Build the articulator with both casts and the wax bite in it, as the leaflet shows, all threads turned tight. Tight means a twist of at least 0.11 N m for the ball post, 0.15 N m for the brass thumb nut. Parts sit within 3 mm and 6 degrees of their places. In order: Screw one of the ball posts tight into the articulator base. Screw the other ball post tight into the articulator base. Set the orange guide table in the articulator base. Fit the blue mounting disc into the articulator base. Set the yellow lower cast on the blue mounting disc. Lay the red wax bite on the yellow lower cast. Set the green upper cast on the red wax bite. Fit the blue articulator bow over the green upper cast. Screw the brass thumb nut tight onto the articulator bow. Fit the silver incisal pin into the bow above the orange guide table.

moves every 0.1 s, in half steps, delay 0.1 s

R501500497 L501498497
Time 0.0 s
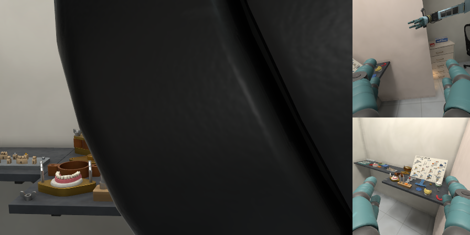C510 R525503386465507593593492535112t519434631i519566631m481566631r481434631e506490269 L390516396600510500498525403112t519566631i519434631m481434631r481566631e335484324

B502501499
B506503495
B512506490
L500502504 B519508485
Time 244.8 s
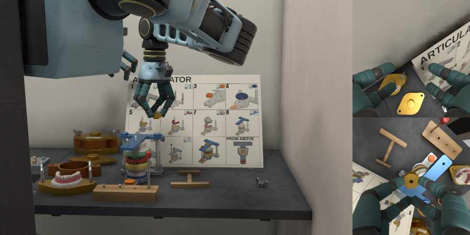C510 R481542543496600497417495444020t518482630i519518631m481506626r481494626e524494480 L455523604532579553577511437049t518533616i519467616m481468616r481532616e362473567

R451474491507368504500e489468520
R449480489507366504500e485470521
R451492491507372504500e483480517
R456528487505394504500
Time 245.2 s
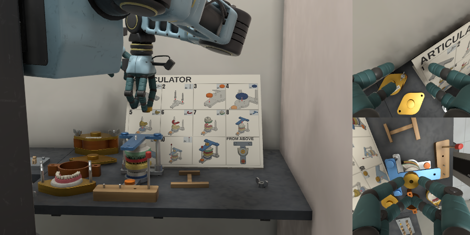C510 R472538542496600498479497402020t518482630i519518631m481506626r481494626e522489483 L455523604532579553577511437049t518533616i519467616m481468616r481532616e362473567

R463566485503424503500
R476582485503456503500
R486576489
R495548493
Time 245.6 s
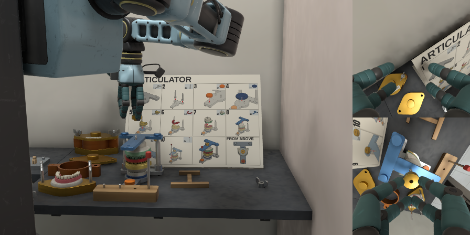C510 R465547541495600498531499405020t518482630i519518631m481506626r481494626e518493484 L455523604532579553577511437049t518533616i519467616m481468616r481532616e362473567

hold
R500506497
hold
hold
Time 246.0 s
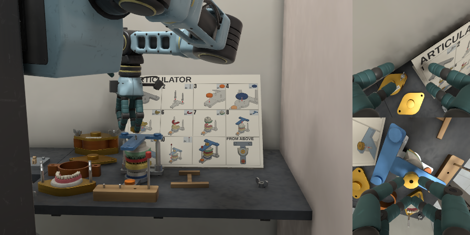C510 R465552540495600498532500405020t518482630i519518631m481506626r481494626e518494484 L455523604532579553577511437049t518533616i519467616m481468616r481532616e362473567

hold
R500500497501500498500
R500502497500500497500
R500504497501500496500
R501506498501500496500
R501510498t500514496i500475489
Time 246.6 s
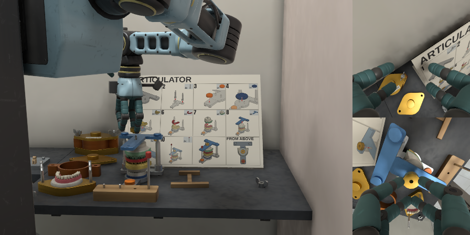C510 R465553540496600498532500405020t518482630i519518631m481506626r481494626e518494484 L455523604532579553577511437049t518533616i519467616m481468616r481532616e362473567

R501512498500500497500
R501512496
R501510496
R501508496
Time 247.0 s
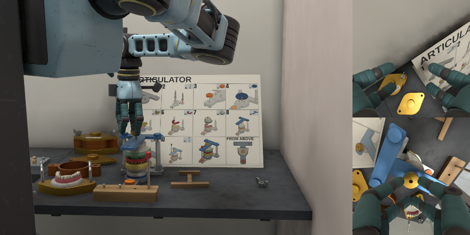C510 R465554541498600498532499405020t518481631i519518631m481506626r481494626e517495484 L455523604532579553577511437049t518533616i519467616m481468616r481532616e362473567

R500508497
R500506497
hold
hold
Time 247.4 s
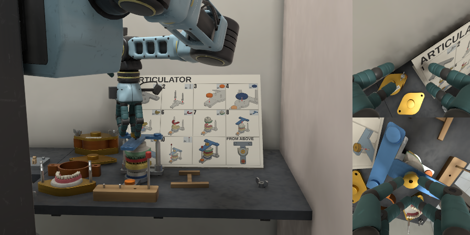C510 R465556541498600498532499405020t518481631i519518631m481506626r481494626e517495484 L455523604532579553577511437049t518533616i519467616m481468616r481532616e362473567

hold
R500502497t501516494m500490495r500511495
R500504497
R500506497
R500506497500504500500
R500506500500524500500
R501504506500552500500
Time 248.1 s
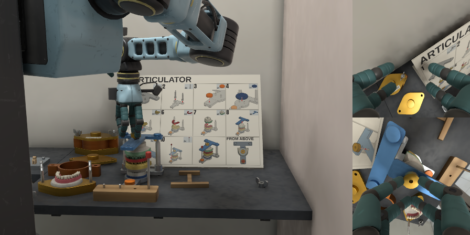C510 R465557541498600498531499405020t519482631i519518631m481506627r481495627e516496484 L455523604532579553577511437049t518533616i519467616m481468616r481532616e362473567

R501504511500588500500
R502504517500618500500
R506506518499638502500
R510504519500646500500
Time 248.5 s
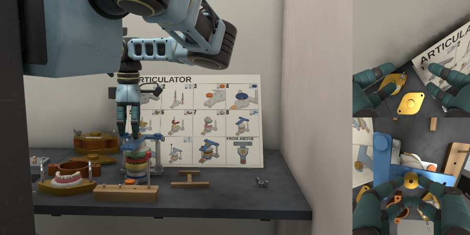C510 R465557542498600499492499400020t519482631i519518631m481506627r481495627e515497484 L455523604532579553577511437049t518533616i519467616m481468616r481532616e362473567

R516506516500648500500
R518504512500648500500e492520494
R521504509502650501500e496520492
R523504503500650500500
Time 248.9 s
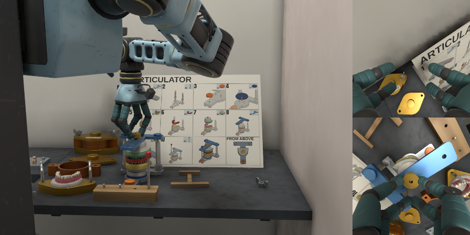C510 R467557546498600501421499438020t519482631i519518631m481506627r481495627e513501483 L455523604532579553577511437049t518533616i519467616m481468616r481532616e362473567

R524504499500650500500
R525506495500648500500
R522506489500648500500
R520504485500648500500
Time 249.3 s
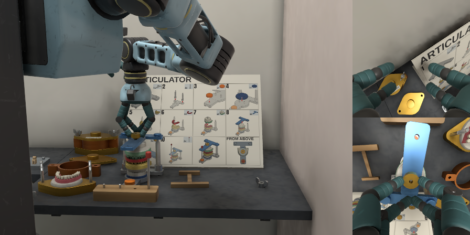C510 R470557547500600502402499517020t519482631i519518631m481506627r481495627e513505481 L455523604532579553577511437049t518533616i519467616m481468616r481532616e362473567

R518504481500650500500
R515504479501650498500
R509504476500650497500
R505504475500648497500
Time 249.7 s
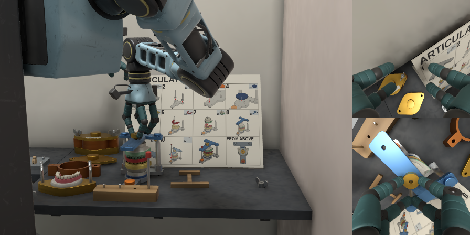C510 R474557544501600502456499590020t519482631i519518631m481506627r481495627e511512477 L455523604532579553577511437049t518533616i519467616m481468616r481532616e362473567

R500506474500648500500
R496506476500644500500e471536479
R494504479500626500500
R493504484498598499500i501475488m500489494
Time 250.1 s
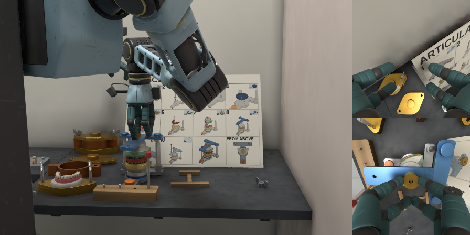C510 R474557541502600500527499596020t519482631i519518631m481506627r481495627e507517474 L455523604532579553577511437049t518533616i519467616m481468616r481532616e362473567

R496502489498560499500
R498502493498530499500
hold
hold
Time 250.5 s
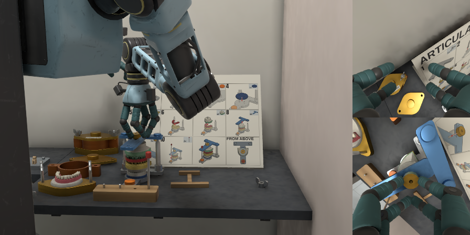C510 R473557539502600499565500576020t519482631i519518631m481506627r481495627e504520472 L455523604532579553577511437049t518533616i519467616m481468616r481532616e362473567

hold
R500498497500500500500
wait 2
R500500497t499516494i501475488
Rt499513495i501478490m500491495r500509495
Rt500506498i501491497m500496498r500504498
Rt501499500i500501500m500501500r500499500
Rt501497500i500503500m500503500r500497500
Rt500495500i500504500m500505500r500495500
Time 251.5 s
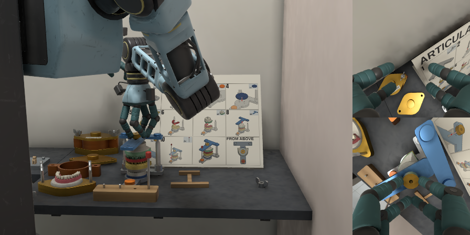C510 R473557539502600499566500575023t519480631i519519631m481507627r481493627e504520472 L455523604532579553577511437049t518533616i519467616m481468616r481532616e362473567

Rt500492500i500508500m500513502r500486502
Rt500494500m500514503r500485503
Rt500498500i500504500m500513503r500486503
R500498497500498500500m500509502r500491502
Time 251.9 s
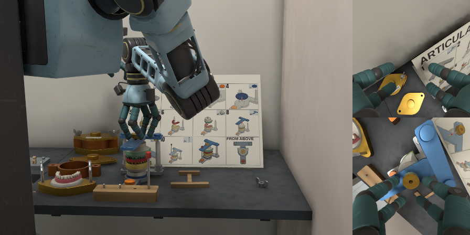C510 R473557539502600499566500575037t519473631i519526631m481518629r481481629e504520472 L455523604532579553577511437049t518533616i519467616m481468616r481532616e362473567

R503496500501482498500m500505502
R505494504501458498500m500503501r500497501
R506494508501422498500
R507494514500392500500
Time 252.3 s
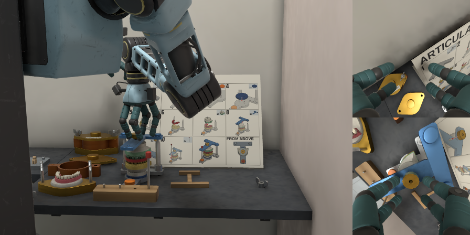C510 R473556540503600499555499583037t519474631i519527631m481525631r481475631e504519473 L455523604532579553577511437049t518533616i519467616m481468616r481532616e362473567

R506496515500372500500m500501500
R503498518500364500500
R498498519500360500500
R493498518501360498500
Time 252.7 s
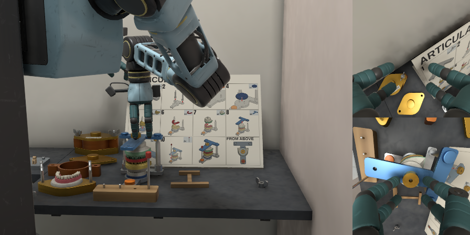C510 R474556543503600501488499599037t519474631i519527631m481526631r481474631e509514476 L455523604532579553577511437049t518533616i519467616m481468616r481532616e362473567

R489498514501360498500
R485498511501360498500
R482498509501360498500
R482498506502360501500
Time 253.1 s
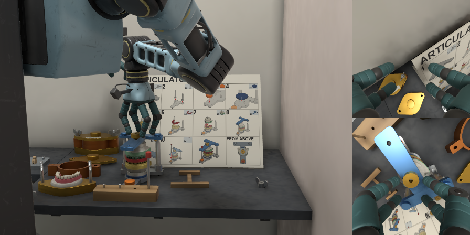C510 R472556546503600503420500560037t519474631i519527631m481526631r481474631e512508479 L455523604532579553577511437049t518533616i519467616m481468616r481532616e362473567

R480498502502360501500
R480498499502360501500
R479500493503360500500
R480498489503360500500
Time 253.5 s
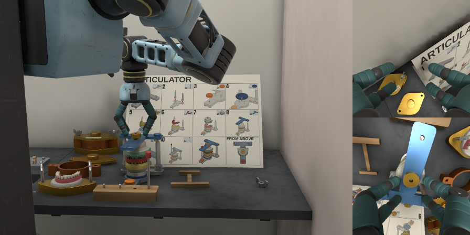C510 R469556547499600504401500485037t519474631i519527631m481526631r481474631e513504481 L455523604532579553577511437049t518533616i519467616m481468616r481532616e362473567

R481498485502360501500
R484498482500358500500e510472510
R488498480500358500500
R492498478500360500500
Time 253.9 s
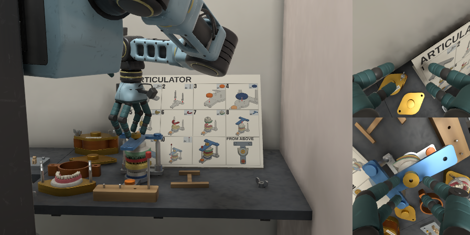C510 R465556544496600502451500413037t519474631i519527631m481526631r481474631e516499483 L455523604532579553577511437049t518533616i519467616m481468616r481532616e362473567

R496498476500360500500
R500500474500362500500
R503500477500378500500
R504500483500402500500
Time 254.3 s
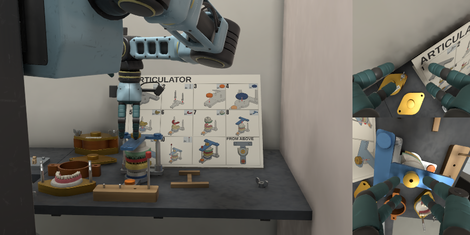C510 R465556541496600499517500402037t519474631i519527631m481526631r481474631e517496484 L455523604532579553577511437049t518533616i519467616m481468616r481532616e362473567

R505498488499438502500
hold
hold
hold
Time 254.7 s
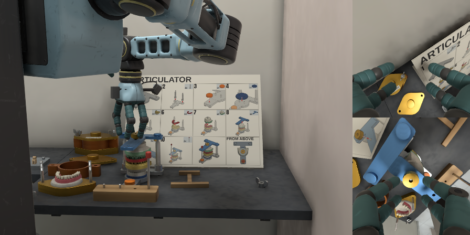C510 R466556540496600497551499414037t519474631i519527631m481526631r481474631e518495484 L455523604532579553577511437049t518533616i519467616m481468616r481532616e362473567

hold
Rt500503500i500497500m500497500r500503500
Rt500512500i500488500m500489500r500512500
Rm500488500
Rt500503499i500495499m500496499r500504499
Rt500505497i500490496m500491496r500509496
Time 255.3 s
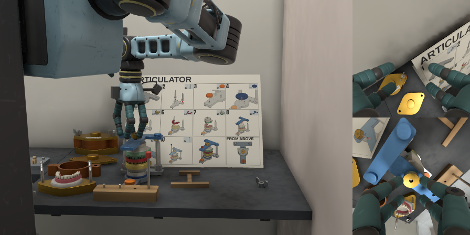C510 R466556540496600497551499414023t519481632i519520632m481519631r481482631e518495484 L455523604532579553577511437049t518533616i519467616m481468616r481532616e362473567

Rt500511494i500480491m500485492r500515492
Rt500514494i500478490m500482491r500519491
Rt500516494i500477490m500484493r500516493
Rm500490496r500509496
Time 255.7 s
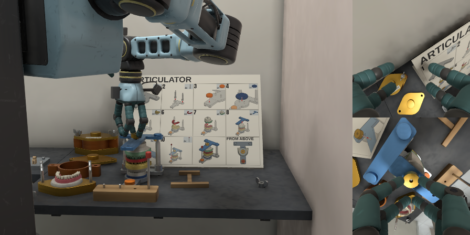C510 R466556540496600497551499414021t519482630i519519630m481506625r481494625e518495484 L455523604532579553577511437049t518533616i519467616m481468616r481532616e362473567

R500500497
R500502497i500477490r500509496
R500504497
R500504497
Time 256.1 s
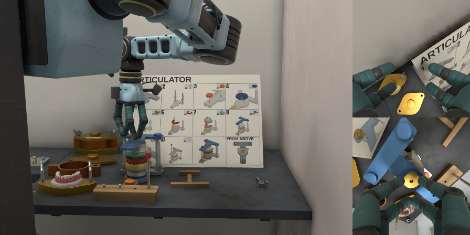C510 R466556540496600497551499414021t519482630i519519630m481506626r481494626e518495484 L455523604532579553577511437049t518533616i519467616m481468616r481532616e362473567

R498504499502518501500
R497504503502544501500
R495504509500580500500
R496504515500612500500
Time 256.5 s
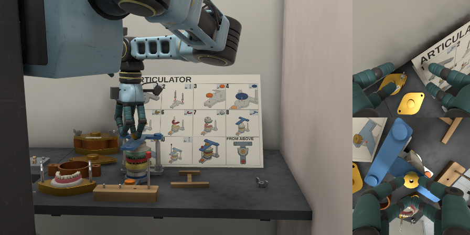C510 R465556540495600498539500408021t519482630i519519630m481506626r481494626e518495483 L455523604532579553577511437049t518533616i519467616m481468616r481532616e362473567

R499504517500632500500
R502504517500642500500e488516498
R506504518500644500500
R510504516500646500500
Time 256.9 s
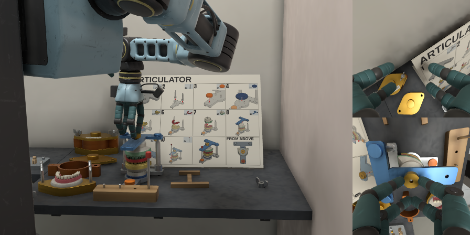C510 R465556543496600501468500405021t519482630i519519630m481506626r481494626e516498483 L455523604532579553577511437049t518533616i519467616m481468616r481532616e362473567

R514504514500646500500
R517502511500646500500
R518504507500646500500
R520504504500646500500
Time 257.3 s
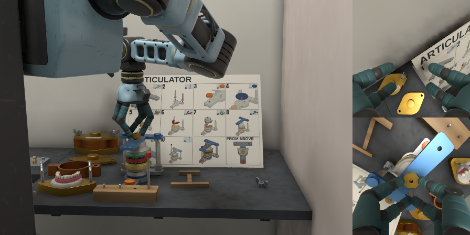C510 R468556546498600504409500458021t519482630i519519630m481506626r481494626e514501483 L455523604532579553577511437049t518533616i519467616m481468616r481532616e362473567

R520504498500646500500
R521504494500646500500
R519504490501646498500
R519504487501646498500
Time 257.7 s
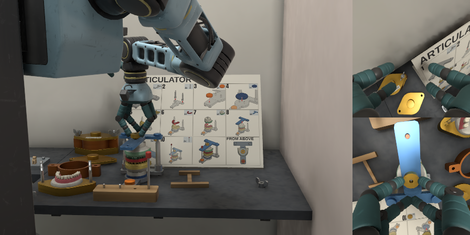C510 R471556546501600504407500538021t519482630i519518630m481506626r481494626e513505481 L455523604532579553577511437049t518533616i519467616m481468616r481532616e362473567

R517504483501646498500
R514504480501646498500
R509502476500646500500e483532483
R505504475500646500500
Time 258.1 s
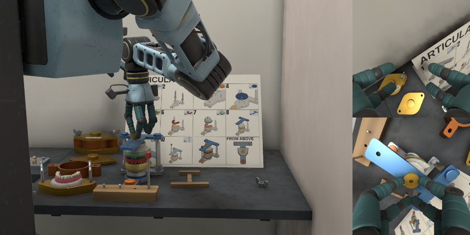C510 R473556544504600502465500593021t519482630i519518630m481506626r481494626e510511478 L455523604532579553577511437049t518533616i519467616m481468616r481532616e362473567

R501504477498646499500
R496504476498644499500e479524488
R495502481498626499500e494510495
R496502483500602497500e508496499
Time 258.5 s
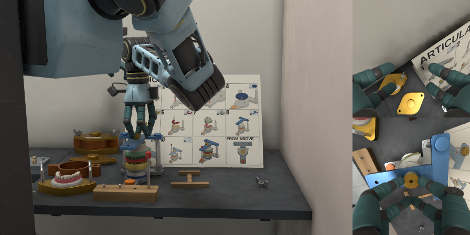C510 R473556540503600498543500590021t519482630i519518630m481506626r481494626e506516475 L455523604532579553577511437049t518533616i519467616m481468616r481532616e362473567

R496502489500566497500e515488504
R498500493e513486506
R501500496e511488506
hold
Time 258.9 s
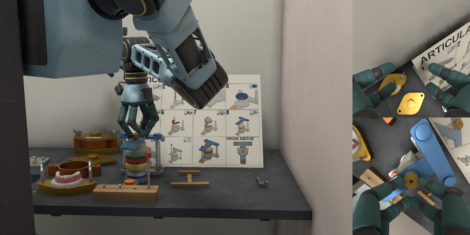C510 R472556539504600497573500568021t519482630i519518630m481506626r481494626e509515475 L455523604532579553577511437049t518533616i519467616m481468616r481532616e362473567

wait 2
Rt500512496i500480492m500492496r500508496
Rt500505499i500491498m500497499r500503499
Rt500499500i500501500m500501500r500499500
Rt500497500i500503500m500503500r500497500
Rt500496500i500505500m500504500r500495500
Rt500494500i500507500m500512502r500487502
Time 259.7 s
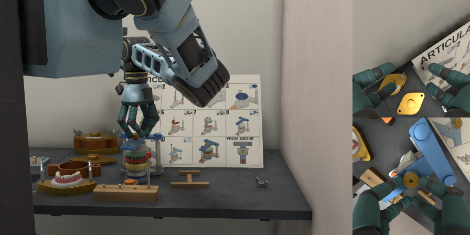C510 R473556539504600497573500568025t519479630i519520631m481508627r481493627e509514476 L455523604532579553577511437049t518533616i519467616m481468616r481532616e362473567

Rt500493500i500505500m500514503r500486503
Rt500497501m500513504r500487504
Rm500509503r500491503
R501498498500482500500m500506502r500494502
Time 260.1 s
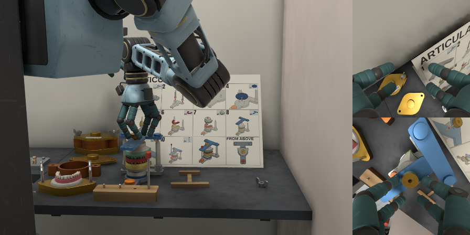C510 R473557539504600496573500568037t519473630i519526631m481520629r481480629e509514476 L455523604532579553577511437049t518533616i519467616m481468616r481532616e362473567

R504498501500456500500
R506498508500420500500
R510498513500388500500
R507498516499368502500m500501500
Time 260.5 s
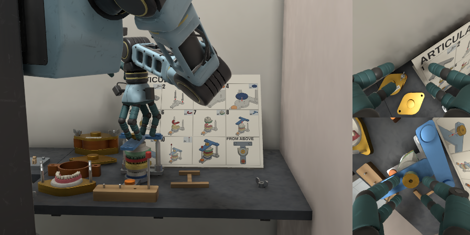C510 R473556540504600497558500581036t519474631i519526631m481525631r481475631e510513476 L455523604532579553577511437049t518533616i519467616m481468616r481532616e362473567

R504498517499360502500
R500498518502358501500
R496498517502356501500
R492498516502356501500
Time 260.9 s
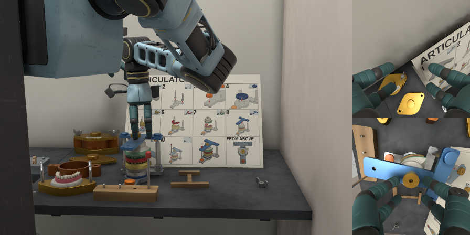C510 R474556543505600500486501599036t519474631i519526631m481526631r481475631e513507479 L455523604532579553577511437049t518533616i519467616m481468616r481532616e362473567

R486498514500356500500e508462519
R483498512500356500500
R481498508500356500500
R480498502500356500500
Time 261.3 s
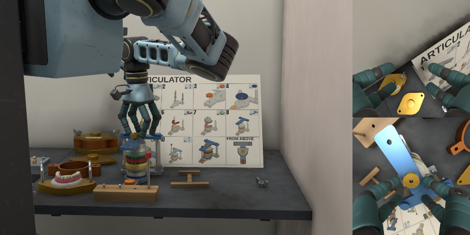C510 R472556546503600504418501557036t519474631i519526631m481526631r481475631e515502482 L455523604532579553577511437049t518533616i519467616m481468616r481532616e362473567

R478498498500356500500
R478498492502356501500
R479500491502356501500
R481500485502356501500
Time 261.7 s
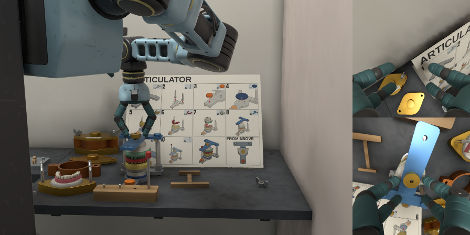C510 R468556546499600505405500469036t519474631i519526631m481526631r481475631e516497484 L455523604532579553577511437049t518533616i519467616m481468616r481532616e362473567

R484500482500356500500
R487498479500358500500
R492498478500358500500e508476506
R496498476502356501500
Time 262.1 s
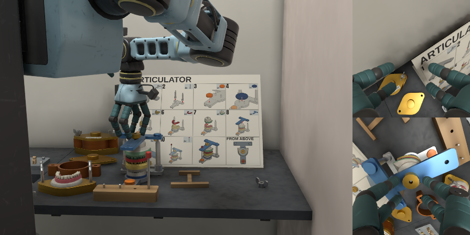C510 R465556544496600503448500414036t519474631i519526631m481526631r481475631e517495484 L455523604532579553577511437049t518533616i519467616m481468616r481532616e362473567

R500498474502358501500
R502498478502376501500
R504498483500400500500
R505500488500436500500
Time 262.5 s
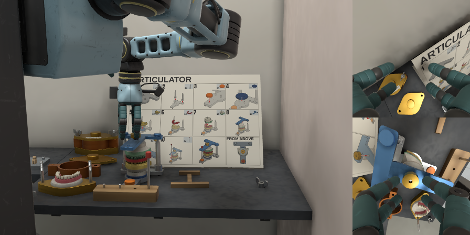C510 R465556541495600500525501403036t519474631i519526631m481526631r481475631e519492484 L455523604532579553577511437049t518533616i519467616m481468616r481532616e362473567

R502500491
R501500496500488500500
hold
R500498497
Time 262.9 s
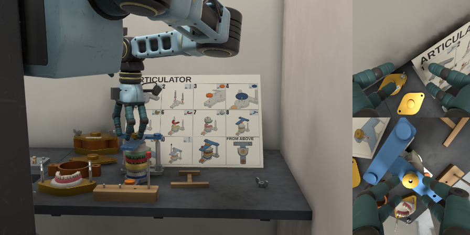C510 R465556540495600498551501414036t519474631i519526631m481526631r481475631e519491484 L455523604532579553577511437049t518533616i519467616m481468616r481532616e362473567

hold
Rt500510500i500492501m500491500r500510500
Rt500512500i500489501m500488500r500511500
Ri500489500
Rt500502498i500496498m500497498r500504498
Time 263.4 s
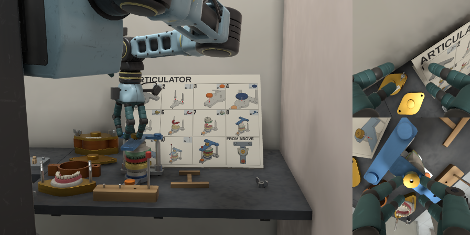C510 R465556540496600498551500414024t519481632i519521632m481518631r481482631e519491485 L455523604532579553577511437049t518533616i519467616m481468616r481532616e362473567

Rt500507496i500487494m500491495r500510495
Rt500513493i500479490m500484491r500517491
Rt500515494i500478490m500483492r500517491
Rt500517494i500477490m500486494r500514494
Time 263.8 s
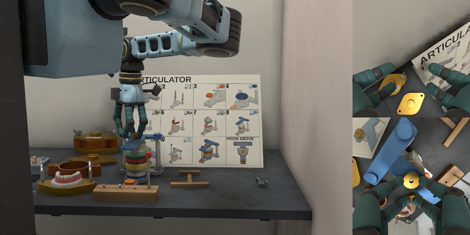C510 R465556540496600498551500414023t519481630i519520630m481507626r481494626e519491485 L455523604532579553577511437049t518533616i519467616m481468616r481532616e362473567

R500500497m500491496r500510496
Rt500513496i500482493m500496499r500504499
R500502497t500507499i500489497m500503502r500498502
R500504497i500490497r500497501
R500504497500510500500
R497504500500532500500t500509497i500487496m500499499r500501499
R496504505500564500500t500511496i500484494m500496498r500504498
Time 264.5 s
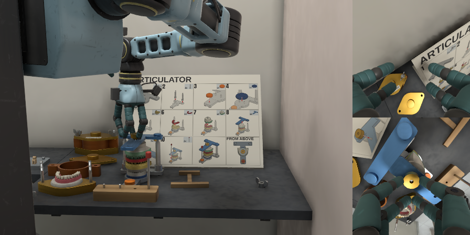C510 R465557540496600498550501414023t519481631i519520631m481509628r481492627e519491485 L455523604532579553577511437049t518533616i519467616m481468616r481532616e362473567

R495504512500598500500t500512495i500481493m500493497r500507497
R497504516500626500500t500513495i500479492m500492496r500508496e489514501
R502502517500642500500t500514495i500477491m500491496r500509496e489514501
R504502517500648500500t500515495i500476490m500490495r500510495e490514500
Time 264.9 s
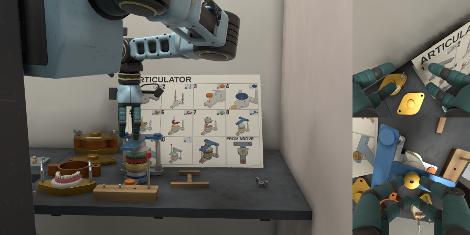C510 R465557542496600500507501400021t519482630i519520630m481507627r481494627e518493485 L455523604532579553577511437049t518533616i519467616m481468616r481532616e362473567

R509502518500648500500
R513502516500648500500
R515502513500648500500
R518502507502650501500
